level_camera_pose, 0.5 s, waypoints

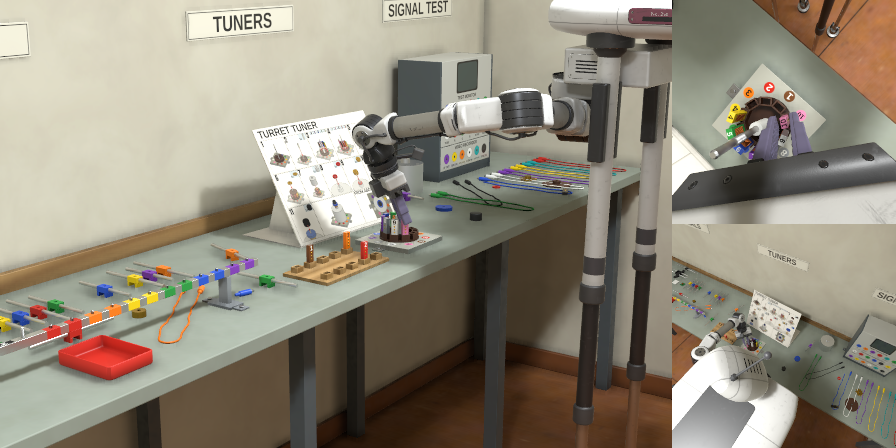R 154 589 2393, 36 93 11, 29 0 -96, 17. Base. Camera 659, 0 24 97, 100 1 0
R539647848536593511529500404017 B500500500

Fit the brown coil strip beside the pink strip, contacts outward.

R532634842528593526567500426017
